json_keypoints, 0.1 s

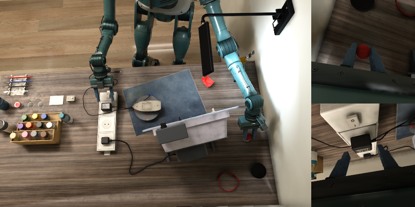R 588 -160 841, 67 19 -72, -27 96 0, 64. L 613 589 807, 55 19 -82, 34 -94 1, 30. Base. Camera 927 287 2039, -29 -14 -94, -24 97 -7
{"right": {"points": [507.6, -183.3, 927.5, 599.3, -200.8, 841.2, 576.5, -120.1, 841.3]}, "left": {"points": [547.0, 566.0, 905.3, 621.0, 565.4, 807.7, 604.0, 611.9, 807.1]}, "base": [0.0, 0.0, 0.000]}

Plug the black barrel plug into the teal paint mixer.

{"right": {"points": [472.5, -184.8, 914.0, 578.8, -193.6, 844.9, 549.3, -115.1, 840.6]}, "left": {"points": [530.8, 561.7, 941.1, 605.3, 560.6, 844.4, 587.4, 601.5, 840.5]}}
